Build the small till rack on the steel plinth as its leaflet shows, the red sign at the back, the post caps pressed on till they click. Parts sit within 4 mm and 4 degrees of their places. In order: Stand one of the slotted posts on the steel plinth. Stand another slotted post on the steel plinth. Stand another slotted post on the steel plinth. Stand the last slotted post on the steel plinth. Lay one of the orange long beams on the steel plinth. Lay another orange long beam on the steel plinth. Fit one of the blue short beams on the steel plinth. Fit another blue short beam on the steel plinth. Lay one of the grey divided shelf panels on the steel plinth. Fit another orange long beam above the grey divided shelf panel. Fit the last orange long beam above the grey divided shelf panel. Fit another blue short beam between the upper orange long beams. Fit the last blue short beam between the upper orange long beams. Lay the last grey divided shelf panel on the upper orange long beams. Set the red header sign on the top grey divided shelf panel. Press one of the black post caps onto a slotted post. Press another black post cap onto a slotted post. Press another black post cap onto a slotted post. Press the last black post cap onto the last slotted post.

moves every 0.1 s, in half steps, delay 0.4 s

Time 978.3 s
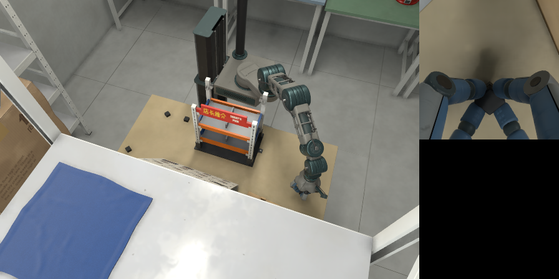C558 R594859398500600500403500523020t500482657i519500657m500521657r480500657e576762459

R464396555502504501500t500521488i469500480m500467480r530500481
R462400558502504501500t500522487i467500478m501466478r531500479
R461404563502504501500
R460406567503504502500r531500480
R458410571503506502500
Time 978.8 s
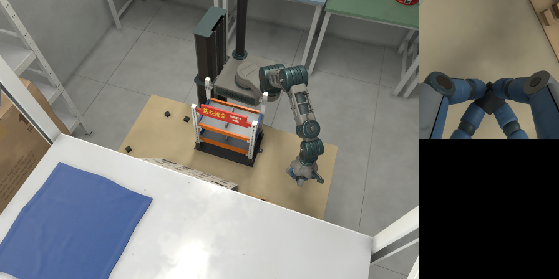C558 R586837408501600499403501526019t500482657i519500657m500521657r480500657e572745471

R456412574
R455414576502504501500e474472586
R454414577
R453416579
R455418583504502501500
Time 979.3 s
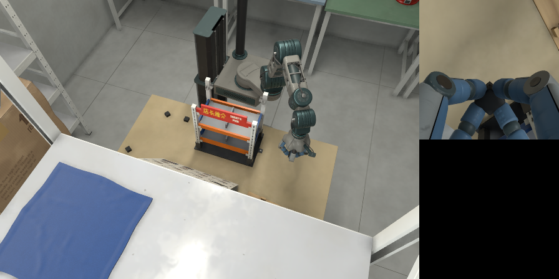C558 R576812425500600499405501530019t500482657i519500657m500521657r480500656e567730493

R457420587
R461432582
R467448572503502499500e516506559
R473456563e529506548
R475458570503502499500
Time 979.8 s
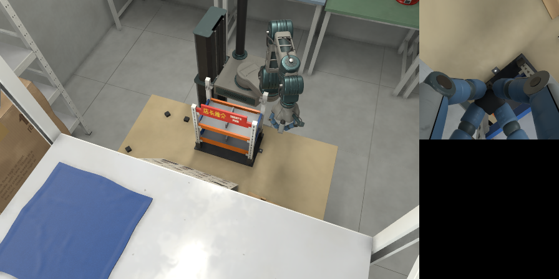C558 R563789447500600499405501532019t500482657i519500657m500521657r480500656e562726518

R468456585503504502500
R465458594503504502500
R471470584502504501500
R482490560
R490508529503502502500
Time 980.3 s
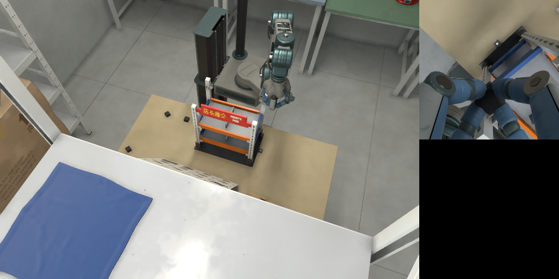C558 R555776467501600499406501533019t500482657i519500657m500521657r480500656e565728535

R497514508
R500508500t500518491i472501483m501471484r525501485
R498502499t500515492i476501486m501475486r522501487
Ri476501486m501475486r522501487
R500500500i476501486m501475486r522501487
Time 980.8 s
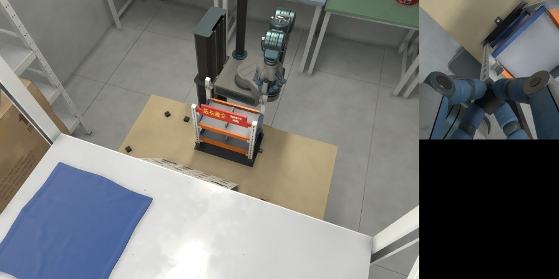C558 R550772483499600499406500535019t500482657i519500657m500521657r480500656e571734547

R500502500i476501486m501475486r522501487
R501508498i476501486m501475486r522501487
R501514498i476501486m501475486r522501487
R501514498i476501486m501475486r522501487
R502512501i476501486m501475486r522501487
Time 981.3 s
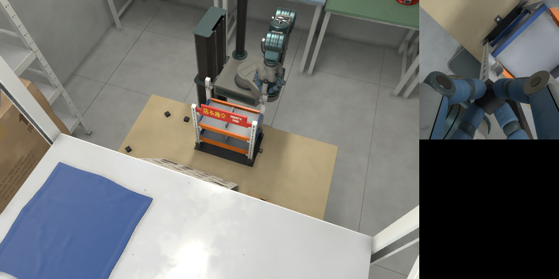C558 R550773483499600500407499536020t500482657i519500657m500521657r480500656e571734547

R500510500i476501486m502475486r522501487
R500508500i476501486m502475486r522501487
R500506500i476501486m502475486r522501487
R500504500i476501486m502475486r522501487
Ri476501486m502475486r522501487
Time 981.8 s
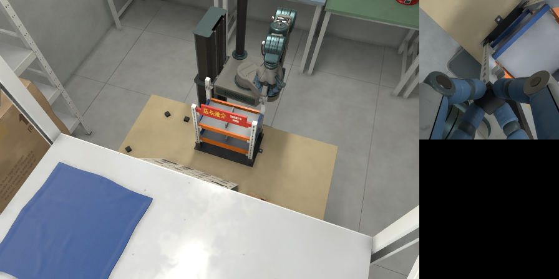C558 R550776482499600500407499536020t500482657i519500657m500521657r480500656e572734547

R500502500i476501486m502475486r522501487
Ri476501486m502475486r522501487
Ri476501486m502475486r522501487
R500502500i476501486m502475486r522501487
R500510500i475501486m502475486r522501487
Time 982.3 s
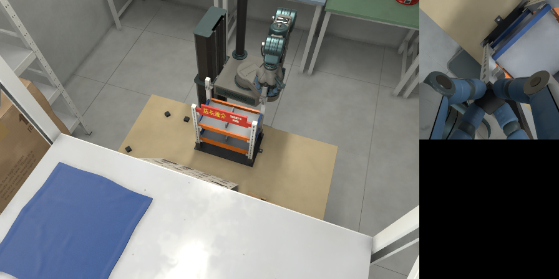C558 R550778482499600500407499536020t500482657i519500657m500521657r480500656e572734548

R500516500t500515493i475501486m502475487r522501488
R500520500t500516492i474501485m502473485r524501486
R500522500t500520489i472500482m500470482r526500484
Rt500522488i469500480m500467480r529500482
R501518498t500523487i468500479m500466479r530500481
R501510498
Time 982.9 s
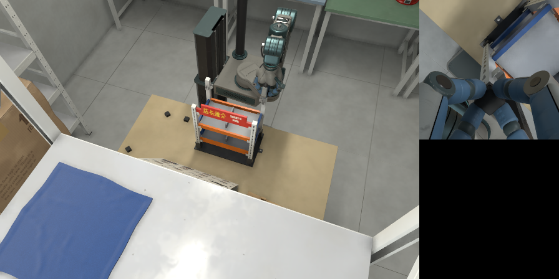C558 R550778482499600499407499536020t500482657i519500657m500521657r480500656e572734548

R500500500
R500492500
R500488500
R502488501
hold
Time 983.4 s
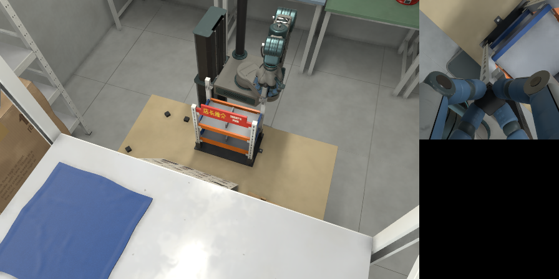C558 R550779482499600499407499536019t500482657i519500657m500520657r480500656e572734548

hold
hold
R500504500
R500510500
hold
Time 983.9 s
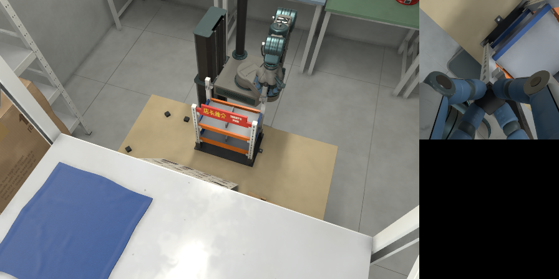C558 R550777482499600500407499536019t500482657i519500657m500521657r480500656e572734548

Rt500520489i471500482m500469481r528500484
R500502500t500516492i477500487m500475486r522500488
hold
Rt500512494i482500491m500480490r517500491
R500500500t500504498i494500497m500493497r506500497
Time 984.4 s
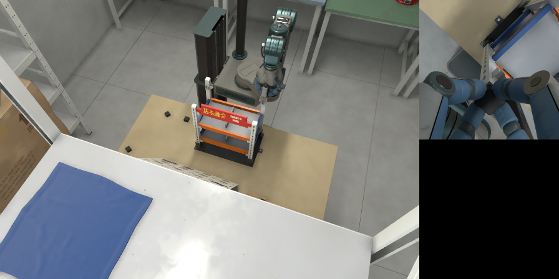C558 R550778482499600500407499536020t500482657i519500657m500521657r480500656e572734548

Rt500499500i501500500m500501500r499500500
R500498500t500497500i503500500m500503500r497500500
R500496500t500495500i504500500m500505500r495500500
R500484500t500490499i509500499m500509499r490500500
R500472500t500491500i508500500m500506500r492500501
R500470500t500494500i506500500r496500501
R500476500
R500486500
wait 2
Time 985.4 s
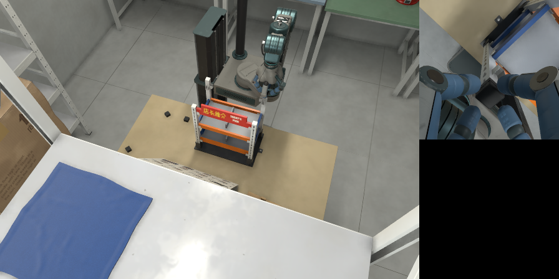C558 R550775482499600500407499536038t500472657i527500657m500529657r471500657e572734547

hold
B497500498
B487500492
B473500483
B461501474
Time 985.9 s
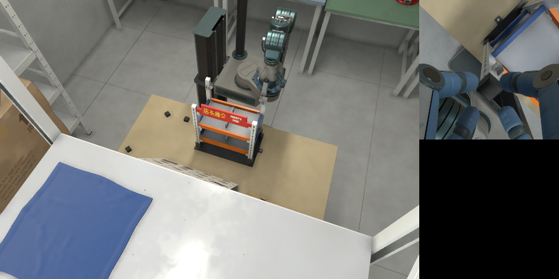C558 R550772482499600500407499536041t500470657i530500657m500530658r470500658e571733546

R494500501 B451502467
B445502464
B442502464
B442502464
B445502466
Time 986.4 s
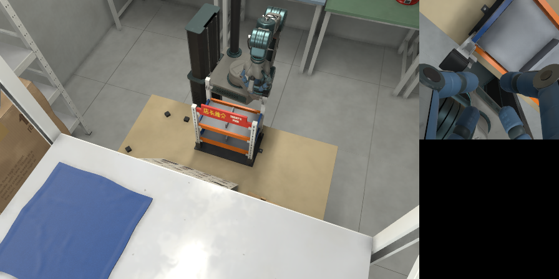C558 R533772487499600500409499541041t500470657i530500657m500530658r470500658e561733549

B453501471
B463501478
B476500485
B489500493
R504500498 B497500493
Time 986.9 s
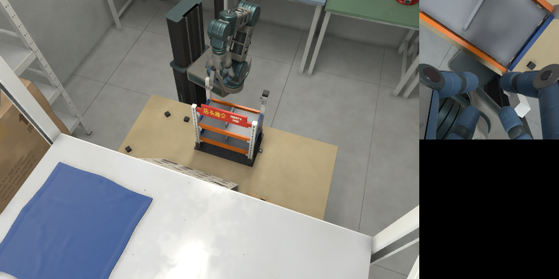C558 R495772502499600500416500554041t500470657i530500657m500530658r470500658e532733559

B499500481
B497500465
B495500451
R497500501500502500500 B493501441
B492501434
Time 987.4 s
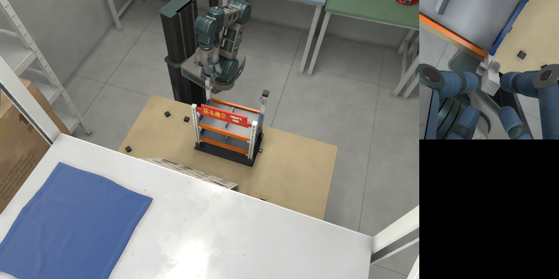C558 R485772507499600500418499558041t500470657i530500657m500530658r470500658e521733564

B492501431
B492501431
B492501433
B493501440
B494501449
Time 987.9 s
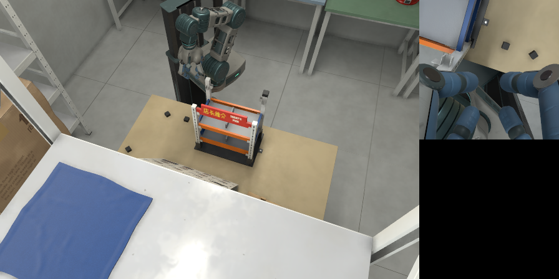C558 R465772510499600500433499574041t500470657i530500657m500530658r470500658e514733558

B496501461
B497500475
B499500490
R503500499
hold
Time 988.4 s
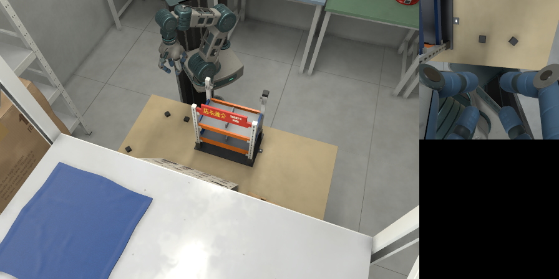C558 R445772519499600500452499588041t500470657i530500657m500530658r470500658e503733554

hold
hold
R488530500500498500500
R472562499498496499500
R458586499498492499500
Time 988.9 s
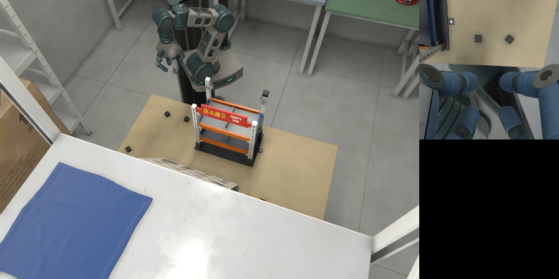C558 R443772520499600500455499589041t500470657i530500657m500530658r470500658e501733553

R452600500500488500500e487490480
R457608503500490500500e488486471
R463610505499492502500e482488476
R470610506499494502500
R474610507501496503500
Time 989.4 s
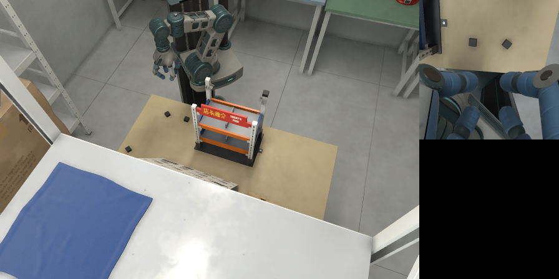C558 R436786520500600500451500587041t500470657i530500657m500530658r471500658e500733552

R478606505501496503500e460480469
R482602505e454478458
R487602506499498502500e443484460
R486600507498498503500e432490465
R486600507498496503500e423500468
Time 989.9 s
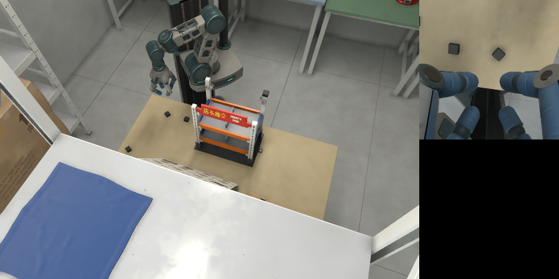C558 R427816521501600501446500584041t500470657i530500657m500530658r471500658e492729546

R488598507e421512472
R492580504501498503500e435520479
R495554504501498503500e457516489
R496528502e482510495
hold
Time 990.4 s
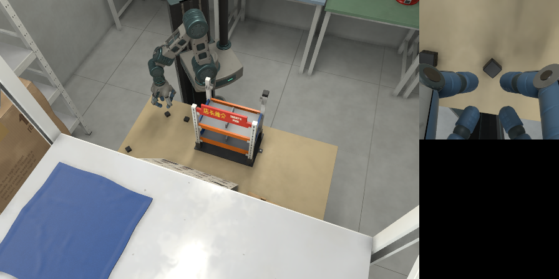C558 R423843523501600500443501582041t500470657i530500657m500530658r471500658e474726536

hold
hold
R500520500
R501542498500498500500e468520491
R501550498e466528490
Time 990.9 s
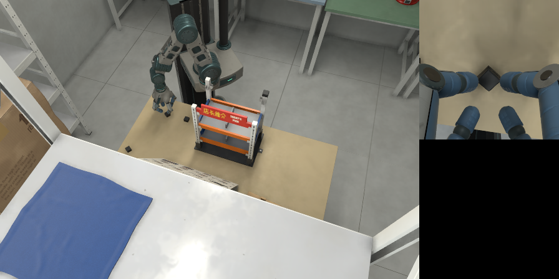C558 R422854523500600500443500582041t500470657i530500657m500530658r471500658e463729532

R501544498500498500500e472526491
R500532500e478522493
R500522500
R502510501
hold
